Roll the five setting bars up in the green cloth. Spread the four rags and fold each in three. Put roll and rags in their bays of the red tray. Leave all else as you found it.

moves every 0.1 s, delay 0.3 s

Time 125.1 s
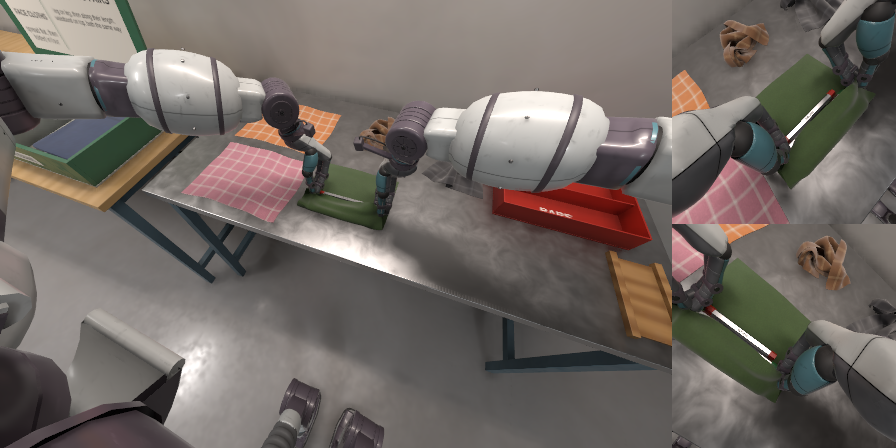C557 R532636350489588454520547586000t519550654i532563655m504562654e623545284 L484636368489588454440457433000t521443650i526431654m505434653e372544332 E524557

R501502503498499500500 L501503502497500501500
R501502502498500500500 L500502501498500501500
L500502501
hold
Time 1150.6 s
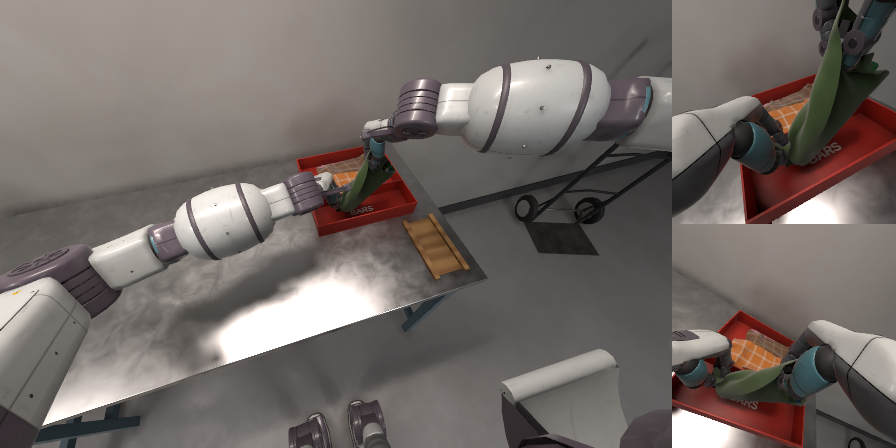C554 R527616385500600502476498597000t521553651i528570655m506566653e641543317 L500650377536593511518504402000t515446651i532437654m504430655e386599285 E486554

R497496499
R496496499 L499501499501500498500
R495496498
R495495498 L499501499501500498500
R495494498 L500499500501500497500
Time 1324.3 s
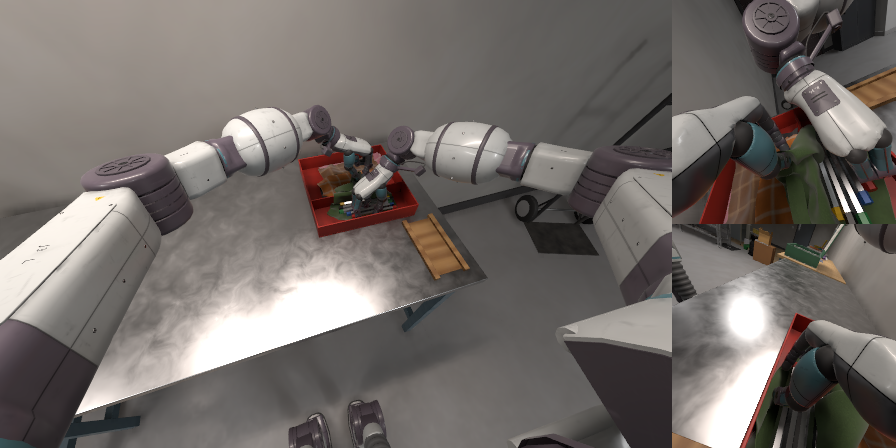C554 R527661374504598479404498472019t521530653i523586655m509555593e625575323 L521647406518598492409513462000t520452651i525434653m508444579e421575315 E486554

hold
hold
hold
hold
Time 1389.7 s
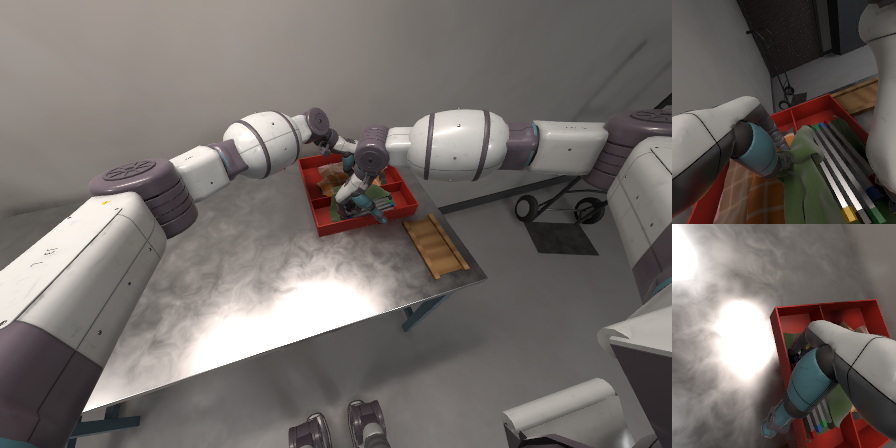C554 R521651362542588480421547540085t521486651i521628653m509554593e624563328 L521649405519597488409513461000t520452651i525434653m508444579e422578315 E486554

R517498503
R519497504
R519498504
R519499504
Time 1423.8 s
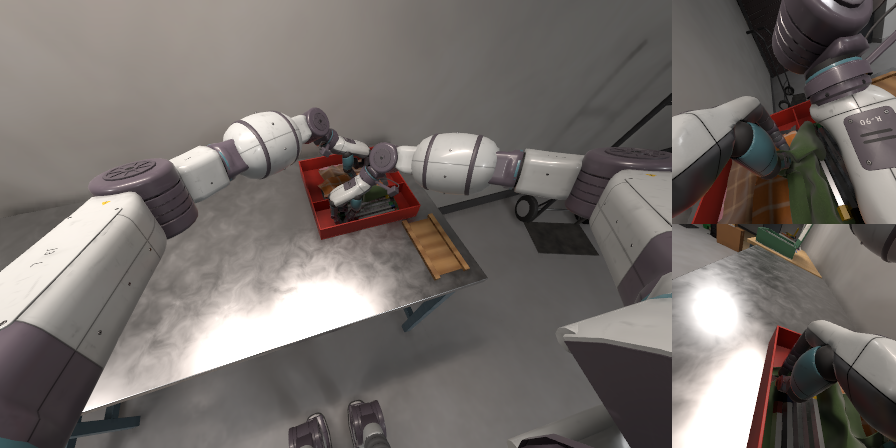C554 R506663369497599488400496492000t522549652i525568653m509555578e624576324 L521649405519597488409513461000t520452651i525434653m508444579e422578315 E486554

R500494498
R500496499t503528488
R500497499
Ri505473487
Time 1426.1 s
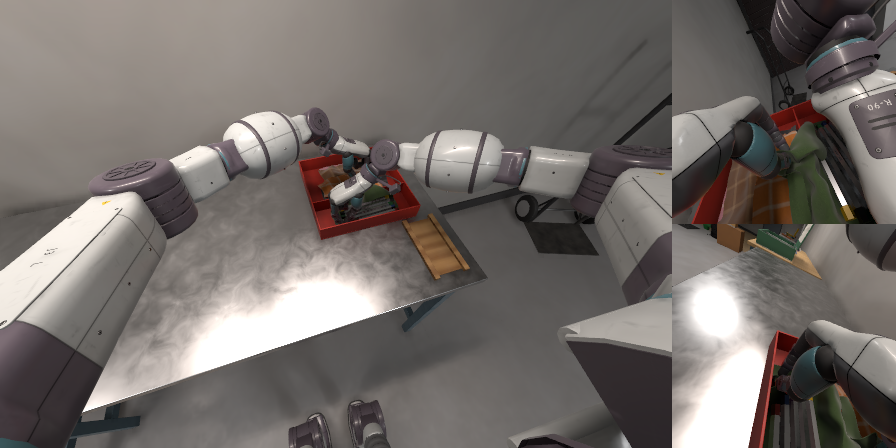C554 R507660368497599488400496491000t523549652i526568654m509555578e625575323 L521649405519597487409513461000t520452651i525434653m508444579e422578315 E486554

R498496497497497498500 L499500499
R498496497497496498500
R498497497497497499500 L499501498
R499497498498498499500
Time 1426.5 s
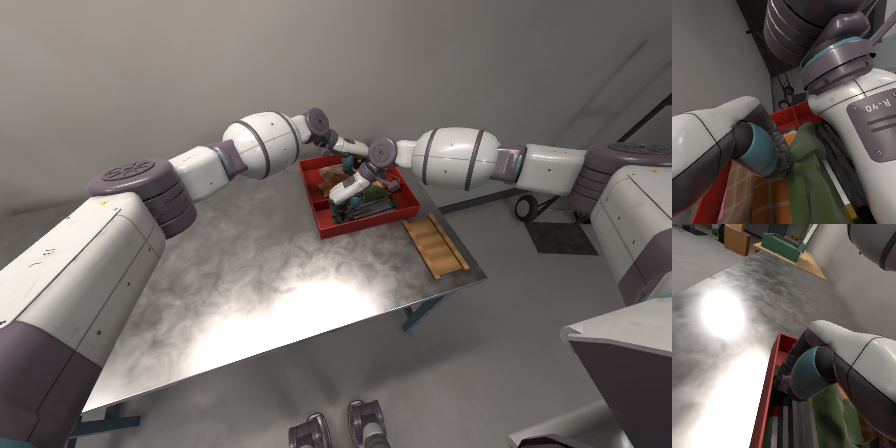C554 R506659367499599484401497488000t523549652i526568654m509555578e624575325 L520649405519597488409513461000t520452651i525434653m508444579e422578315 E486554

R499496498 L499499499
R499496497500499500500 L499499499
R499496497500499500500 L499500498
R499496498500499500500 L499500498
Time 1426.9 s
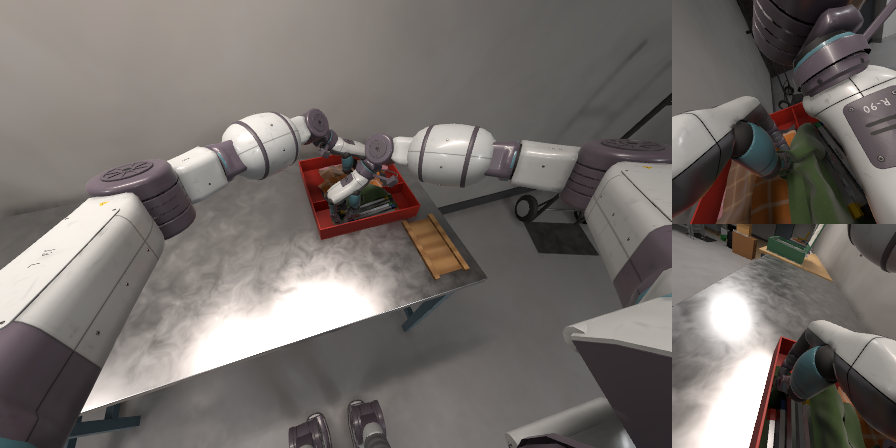C554 R506658366502598481401498484000t523549652i526568654m509555578e621574326 L520649405519597488409513461000t520452651i525434653m508444579e421578315 E486554

R499495499500499500500
R499495499 L498500499
R498494498501499500500
R498494498 L499500498
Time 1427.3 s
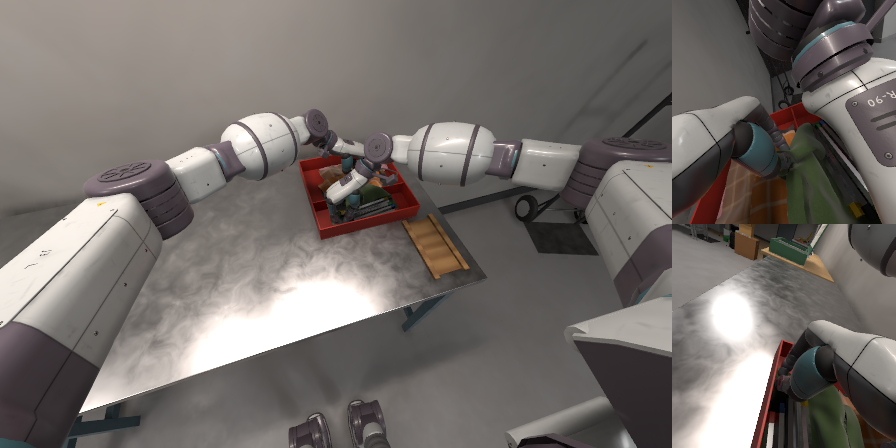C554 R505656365502598481402498483000t523549652i526568654m509555578e621573327 L520649404519597488409513461000t520452651i525434653m508444579e420578314 E486554

R498494498 L499500498
R499495499 L498500499
R499495499501499500500 L499500499
R499494499 L499500499
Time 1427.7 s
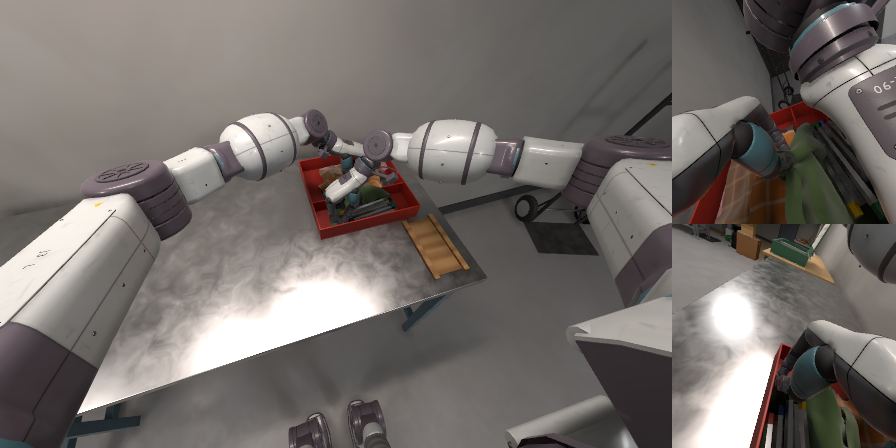C554 R505654364502598482402499482000t523549652i526568654m509555578e622573327 L519649403519597487409513461000t520452651i525434653m508444579e419578314 E486554

R499494499 L499500498
R499495499500500501500
R499495498
R499496498 L500500499
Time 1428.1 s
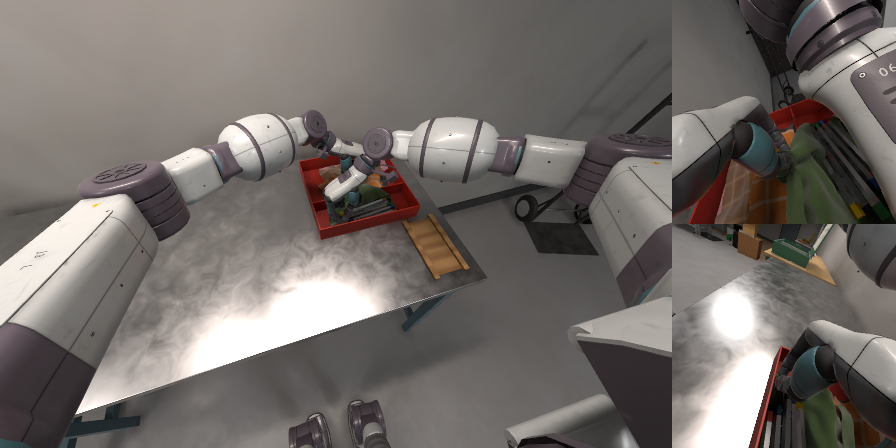C554 R504652364502599483402499481000t523549652i526568654m509555578e622572327 L519649403519597488409513461000t520452651i525434653m508444579e419578314 E486554

R499496499501499500500
R499497499 L499500499
R499497499
R499498500
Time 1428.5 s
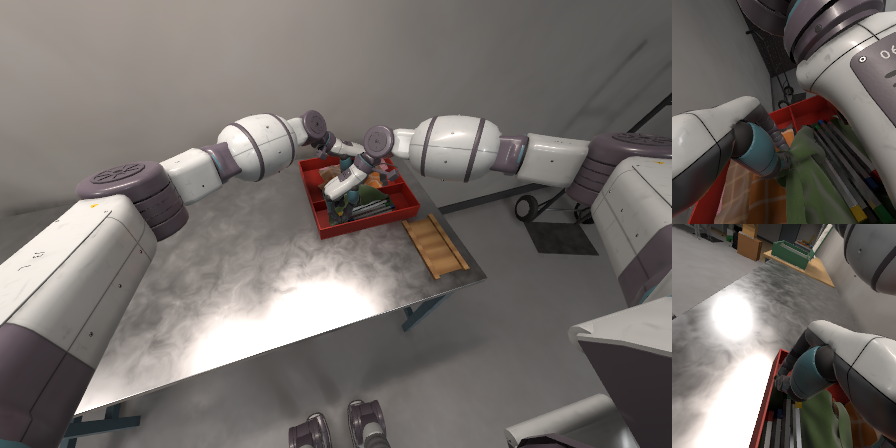C554 R504650363501599483402498481000t523549652i526568654m509555578e623571326 L519649403519597488409513461000t520452651i525434653m508444579e418578314 E486554

R499498500
hold
hold
hold
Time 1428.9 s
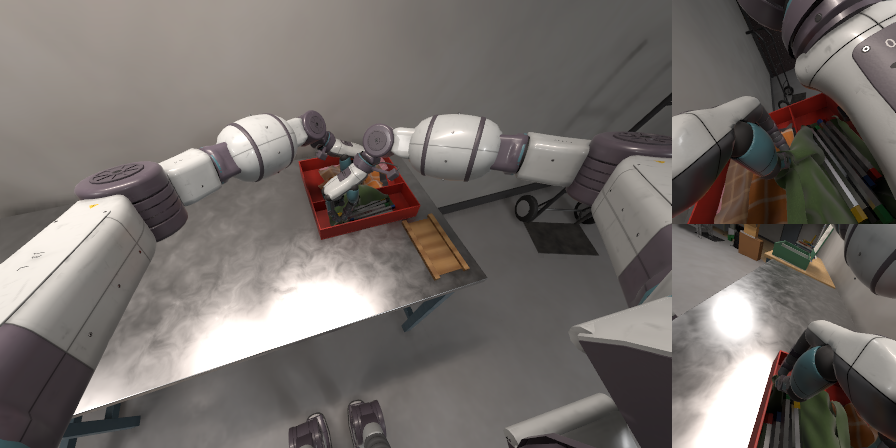C554 R504649363502599484402498480000t523549652i526567654m509555578e623571326 L518649402519597488409513461000t520452651i525434653m508444579e418578314 E486554

hold
hold
hold
hold
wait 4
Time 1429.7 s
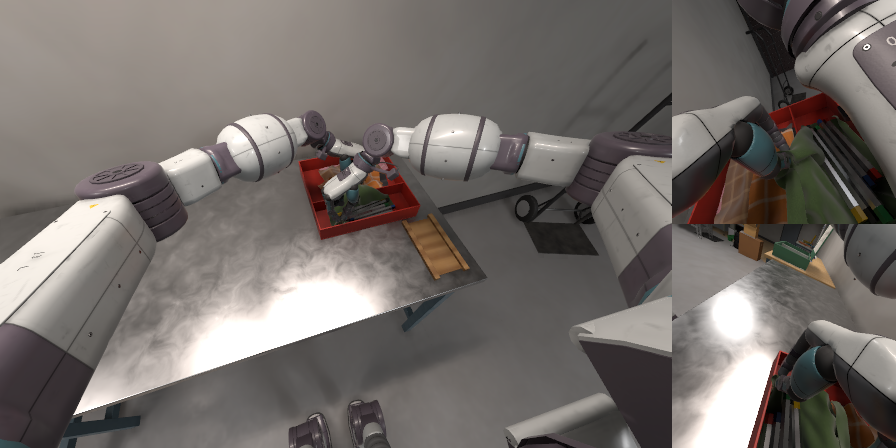C554 R503649363501599484402498480000t523549652i526567653m509555578e623571326 L518649402519597487409513461000t520452651i525434653m508444579e418578313 E486554

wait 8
R501499500501500500500
R502497500503500501500 L500500500499501499500
R503496500504500501500 L501499501498501499500
R504495499505500501500 L502500502497502499500
R505494499505500501500e510492496 L502500502497502499500
R506494500506500501500 L501501503497502499500
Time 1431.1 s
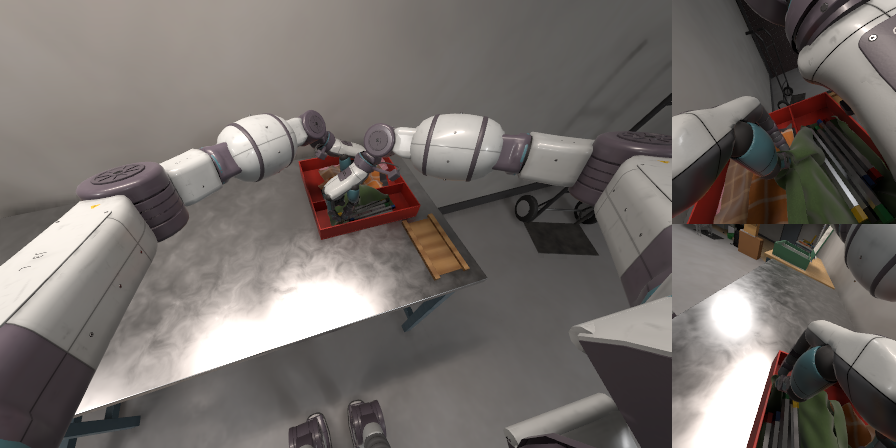C554 R504648363501599487402498480000t522549652i526567653m509555578e624571326 L518649402520597487409514462000t520452651i525434653m508444579e418578313 E486554

R505494500506500501500 L502500503497502499500
R505494500506500501500 L502499503497502499500
R505495499506500502500 L502501502497501500500
R505497499505500501500 L502501502497501499500
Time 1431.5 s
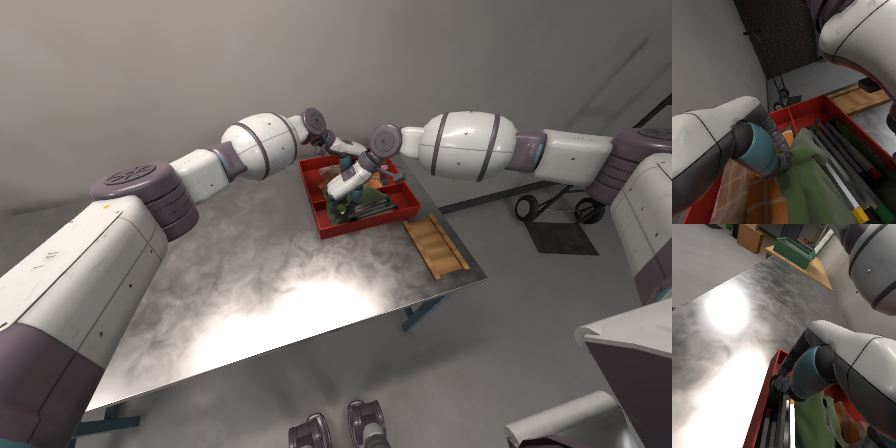C554 R506646363500600495402499480000t522549652i526567653m509555578e627568324 L519648403521596482408513463000t520452651i525434653m508444579e422579314 E486554

R504497500504500501500 L502499503498502499500
R503498500503500501500 L501500502498502500500
R502499500502500501500
R502499501502500500500 L501500501499500500500
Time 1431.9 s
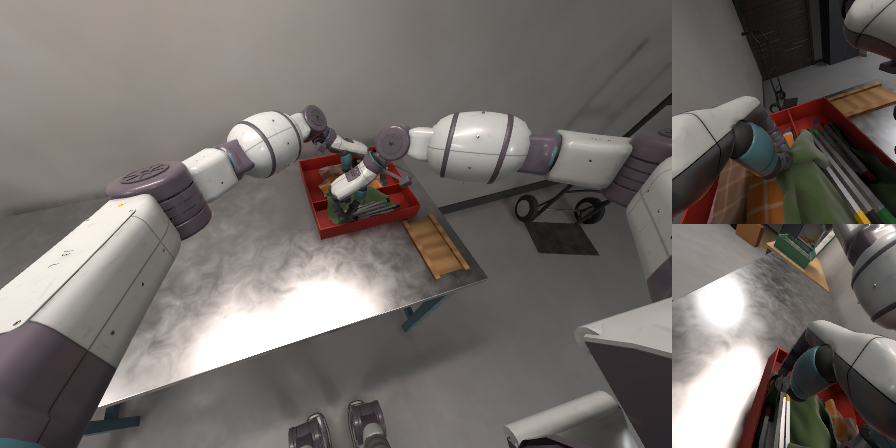C554 R508644363498600503402499480000t522549652i526567653m509555578e631566321 L520648404522595477407513465000t520452651i525434653m508444579e427580316 E486554

R502500503502500500500 L500500501
R501501505
R501502506501500500500
R501502506502500500500
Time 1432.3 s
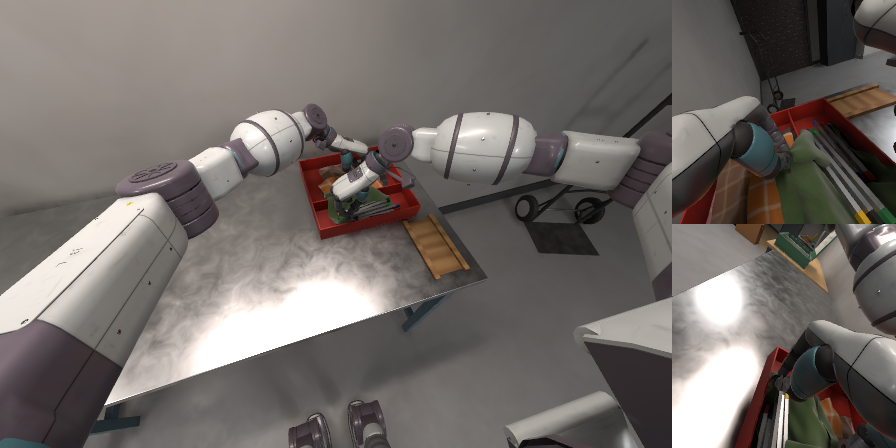C554 R509644364497600506402498480000t522549652i526567653m509555578e633566320 L520648404522594475407512466000t520452651i525434653m508444579e430579316 E486554

R501502507
R500503507501500501500
R500503507501500501500
R500504508501500500500
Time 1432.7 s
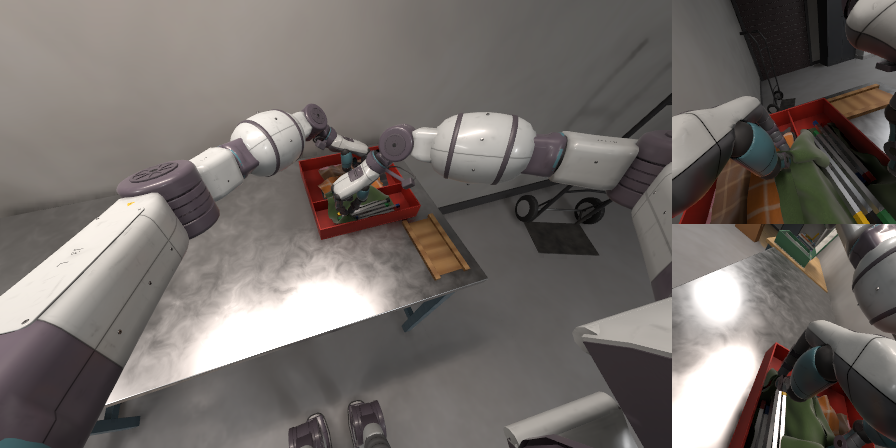C554 R509645366497600508402499480000t522549652i526567653m509555578e633566320 L520648404522594475407513466000t520452651i525434653m508444579e431580316 E486555

R500503508
R499503507501500500500
R499503506
R499504505
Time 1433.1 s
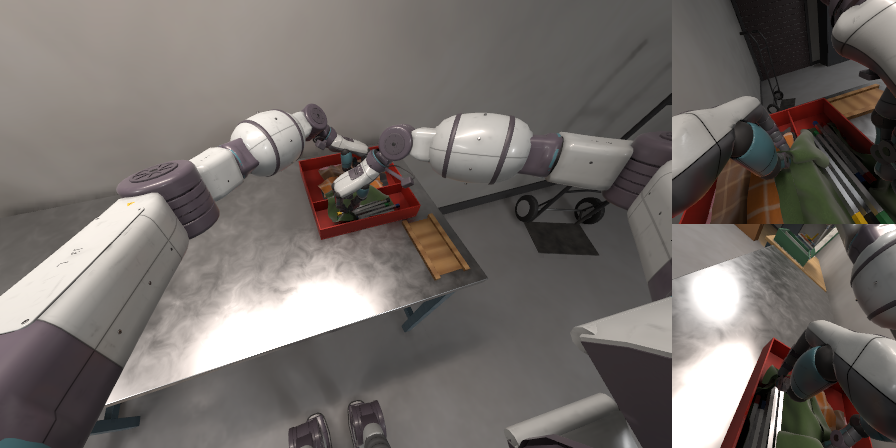C554 R509646369496599509402498480000t522549652i526567653m509555578e632567320 L520648404522594475407512466000t520452651i525434653m508444579e431580316 E486554

R499504505
R499504505
R499505505499500500500e495499504
R500506505498499500500
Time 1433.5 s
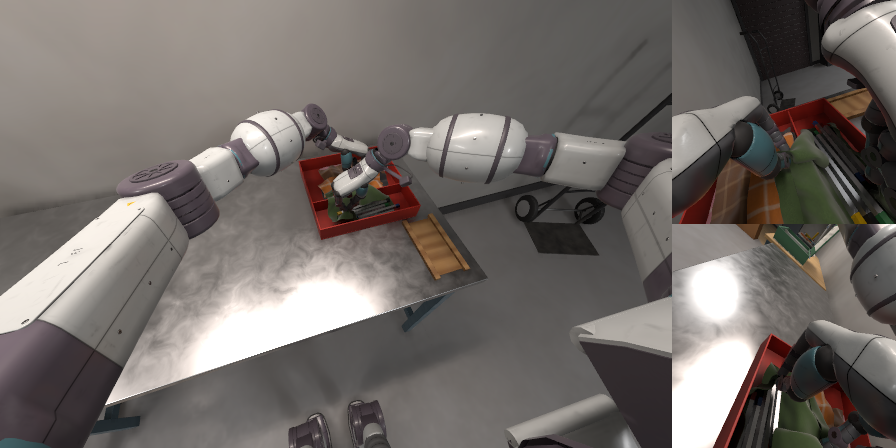C554 R509648372496599510402498480000t522549652i526567653m509555578e631568321 L520648404522594475407512466000t520452651i525434653m508444579e431580316 E486554

R499505506498499499500
R499507505497499499500
R499506505497499499500
R499506505497499499500
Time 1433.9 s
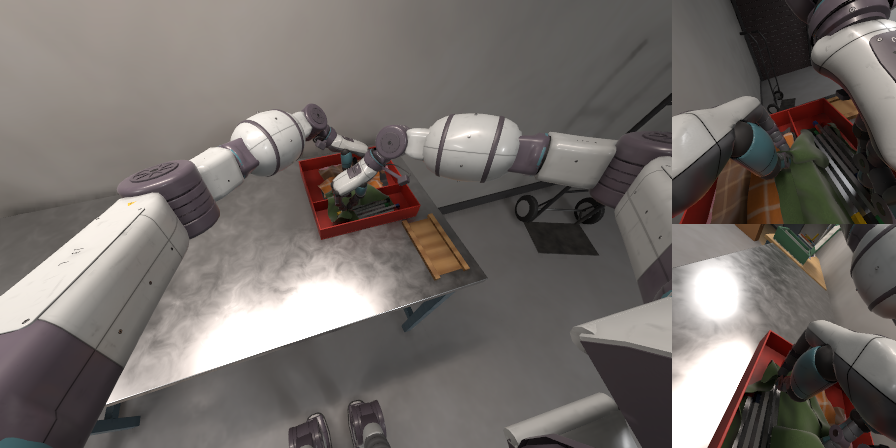C554 R509650375496600508402498479000t522549652i526567653m509555578e629568323 L520649405522594475407513466000t520452651i525434653m508444579e431580316 E486554

R499505504
R499506504498499500500
R499505504497499500500
R499504503497500499500
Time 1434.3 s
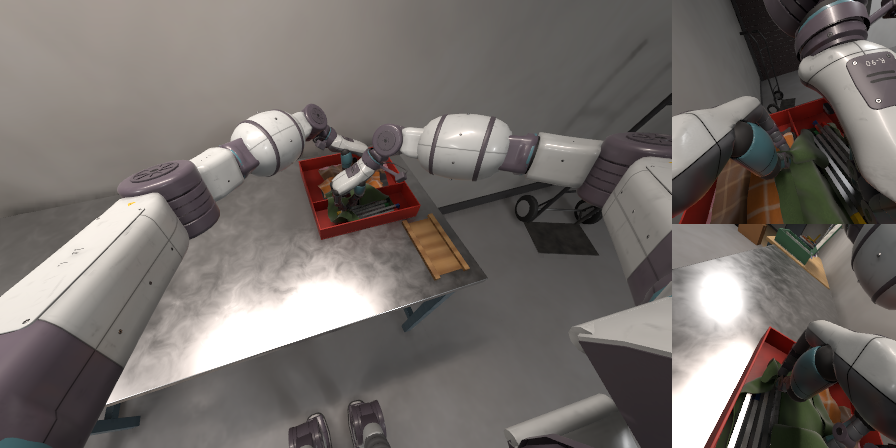C554 R508652376497600504403498478000t522549652i526567653m509555578e626570324 L520649405522594475407513466000t520452651i525434653m508444579e431580316 E486554

R500503503
R499502502499500500500
R500501501
hold
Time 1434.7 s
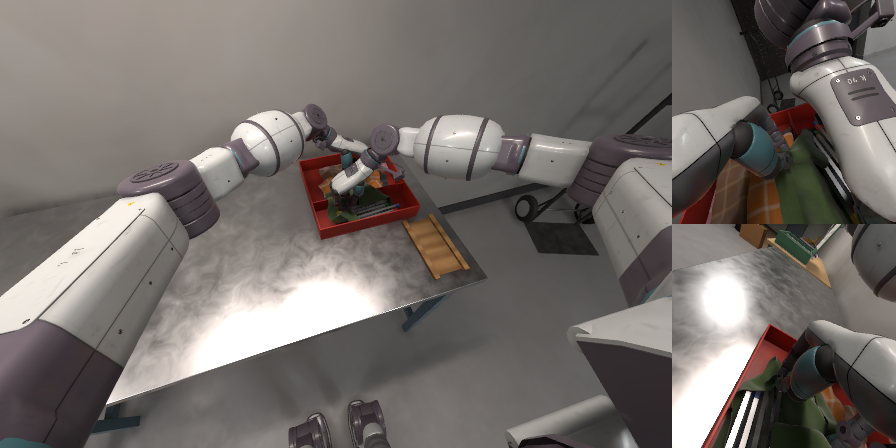C554 R508654377498600500403498477000t522549652i526567653m509555578e623572326 L520649404522594475407512466000t520452651i525434653m508444579e431580316 E486554

hold
hold
R499502501
R499503502
R498503502
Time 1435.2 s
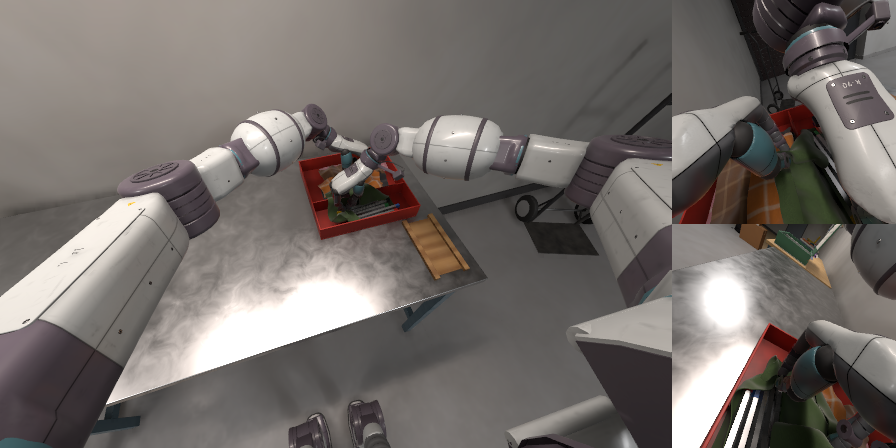C554 R508655378498600500403498477000t522549652i526567653m509555578e623572326 L520649405522594475407513466000t520452651i525434653m508444579e431580316 E486554

R498503502
R499503502
R500503501i504474488
Rt502518493i502484493m500500503
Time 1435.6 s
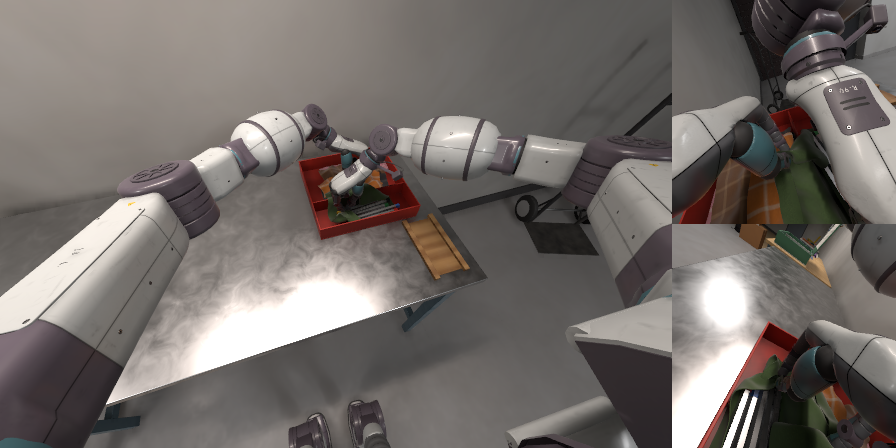C554 R507656379498600500403498477000t522549652i526567653m509555578e622573326 L520649405522594475407513466000t520452651i525434653m508444579e431580316 E486554

R500501500t500498499i499503499m500499507
Rt500484501i497517501m499499513
Rt500481501i497519501
Rt500482502i498517502
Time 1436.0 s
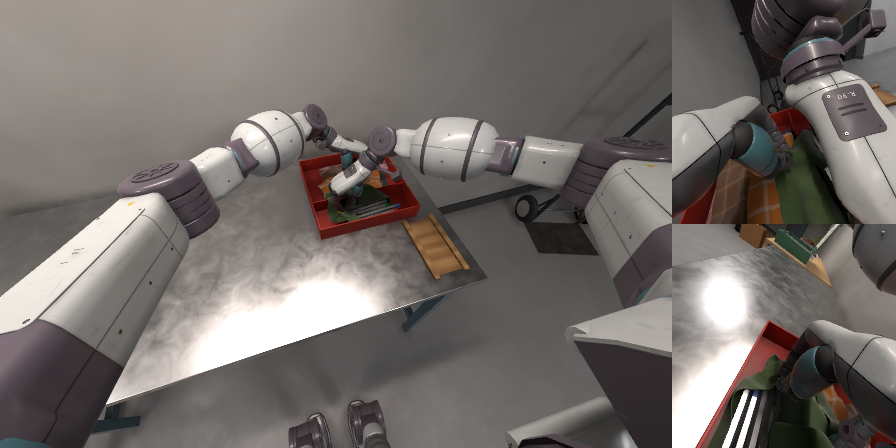C554 R507657379498600500403498477000t521549652i525567653m509555580e621573327 L520649405522594475407513466000t520452651i525434653m508444579e431580316 E486554

Rt500493501i499506501m500500503
hold
hold
hold
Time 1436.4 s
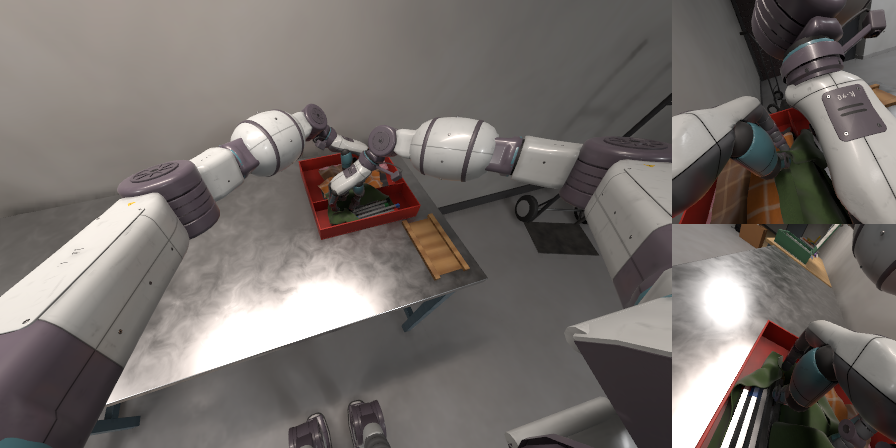C554 R507657379498600500403498477019t521530653i523586655m508554592e621573327 L520649405522594475407513466000t520452651i525434653m508444579e431580316 E486554

hold
hold
R500499500
hold
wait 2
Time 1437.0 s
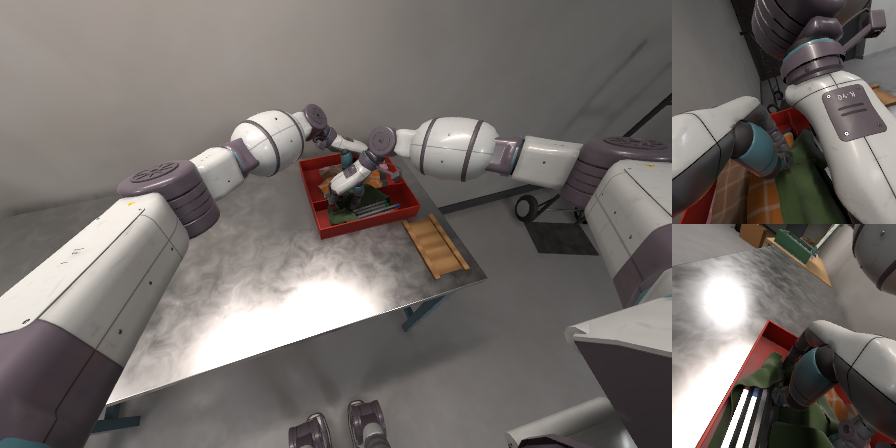C554 R507657379498600500403498477019t522530654i522586655m508554593e621573327 L520649405522594475407513466000t520452651i525434653m508444579e431580316 E486554

hold
R500499500
hold
R501497500
R501495500
R502491500
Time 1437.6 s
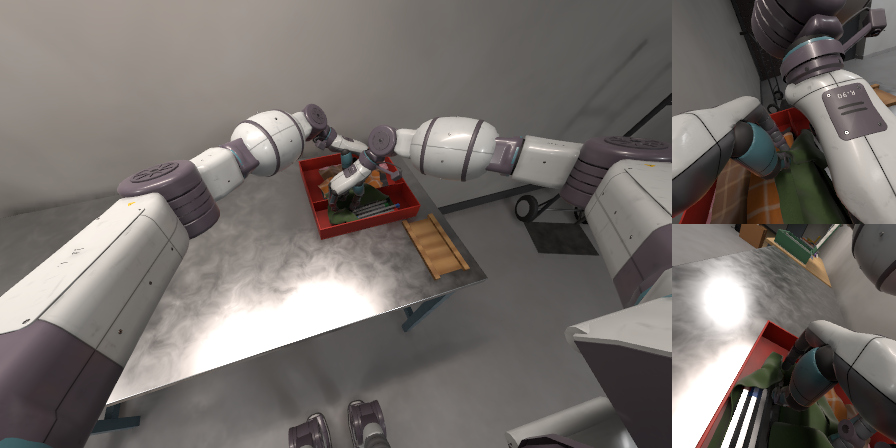C554 R507656379498600500403498477019t522530654i522586655m508554593e621573327 L520649405522594475407513466000t520452651i525434653m508444579e431580316 E486554

R504489499
R505488499
R505489499
R505491499
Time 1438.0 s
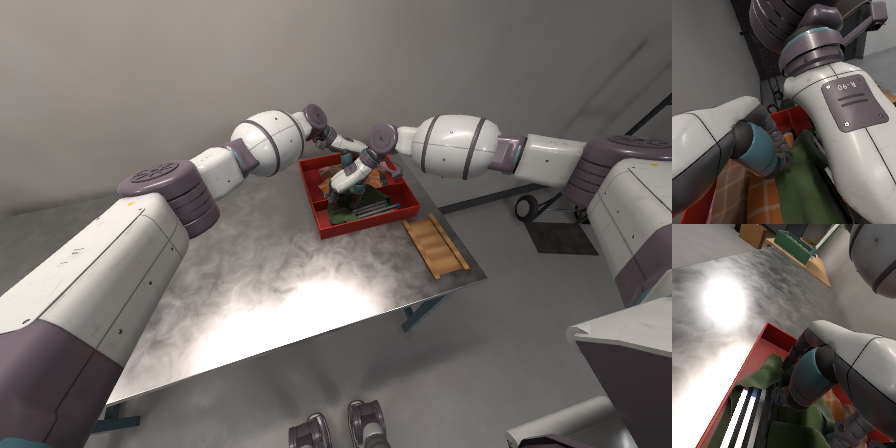C554 R508654379498600500403498477019t522530654i522586655m508554593e622572326 L520649405522594475407513466000t520452651i525434653m508444579e431580316 E486554

R506494498
R507497498e505494498
R508499498499500500500
R509500498498501500500
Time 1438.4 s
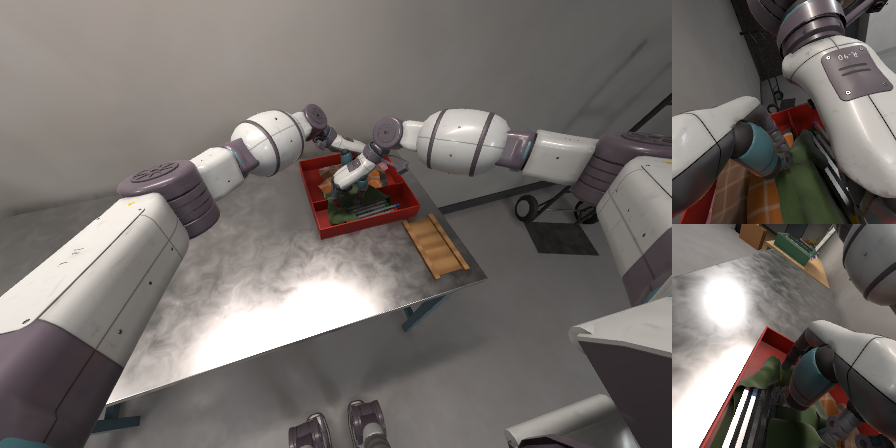C554 R510650378498600500403498477019t522530654i522586655m508554593e625570325 L520649405522594475407513466000t520452651i525434653m508444579e431580316 E486554

R511502497496501500500
R513502497496502500500
R514502497496502500500
R514502496495502500500
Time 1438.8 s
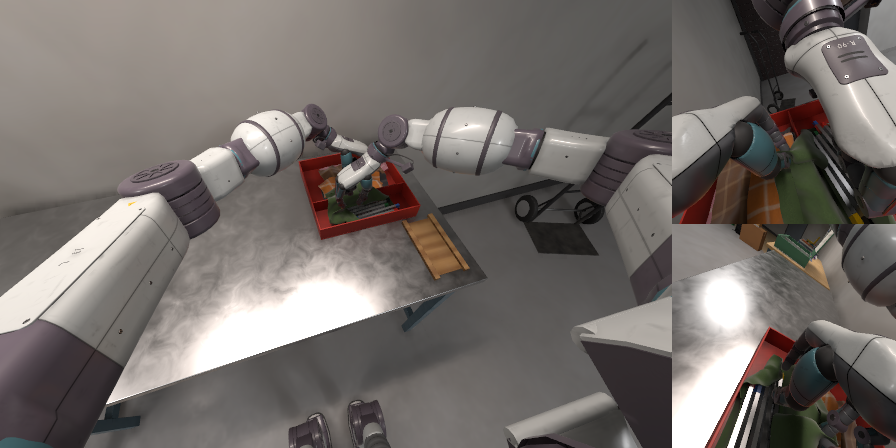C554 R513649378498600499403498477019t522530654i522586655m508554593e627569324 L520649405522594475407513466000t520452651i525434653m508444579e431580316 E486554

R514501496495503500500
R515501497495503500500
R515502497494503500500
R514503497494502500500
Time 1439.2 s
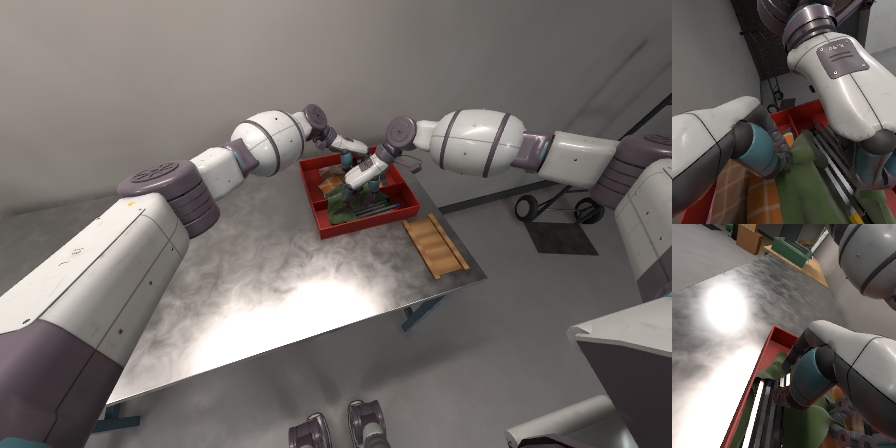C554 R519650376498600493402496480019t522530654i522586655m508554593e630569322 L520649405522594475407513466000t520452651i525434653m508444579e431580316 E486554

R512502497495502500500
R511501497496502500500
R510501497496502500500
R508502498497502500500
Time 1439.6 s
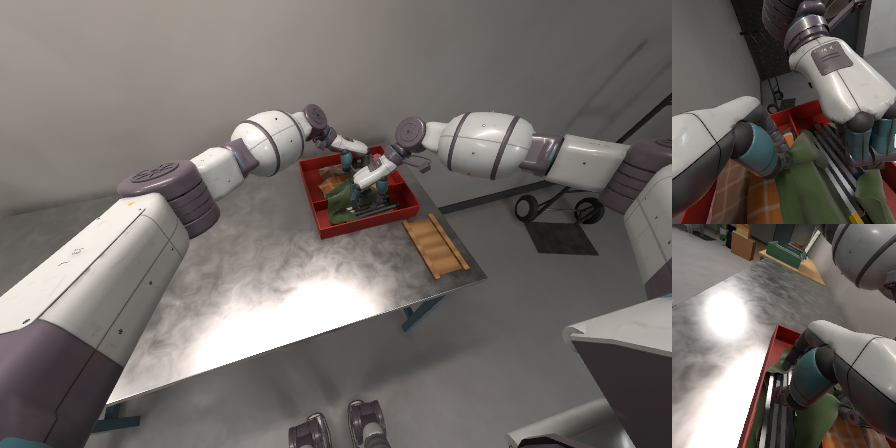C554 R524650374497599486401495484019t522530654i522586655m508554593e633569319 L520649405522594475407513466000t520452651i525434653m508444579e431580316 E486554

R506501499498501501500
hold
R501500500499500500500
hold
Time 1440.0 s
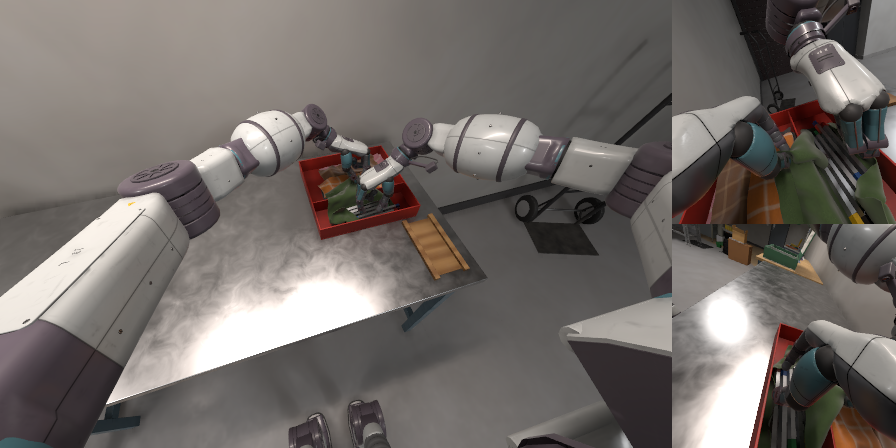C554 R528651373496598480401494487019t522530654i522586655m508554593e635569317 L520649405522594475407513466000t520452651i525434653m508444579e431580316 E486554

hold
R501502501499500500500t500499500i500501500
R503504501497499500500i500500499e497500503
R504506502496499500500t500498500i500502500e496501504
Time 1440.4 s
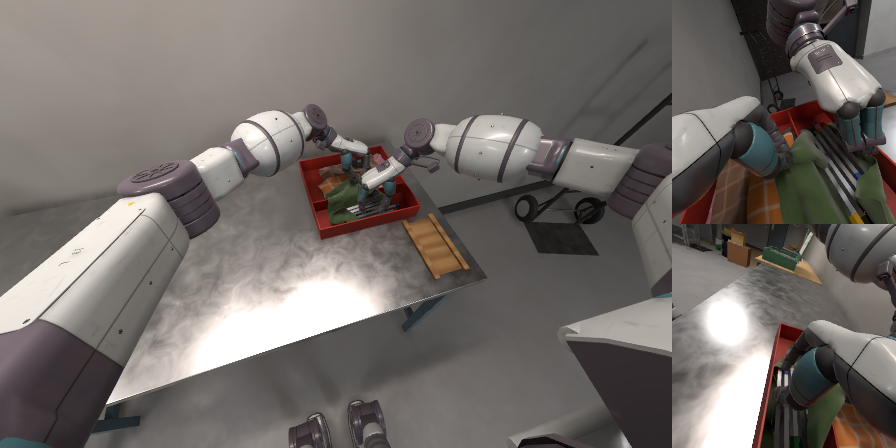C554 R530651373496598478401493488019t522530654i522586655m508554593e635570317 L520649405522594475407513466000t520452651i525434653m508444579e431580316 E486554

R503506502497500500500t500499500i500501500e495502504
R502505502497500500500t500498500i500502500
R502504501497500500500
R502506500498500499500
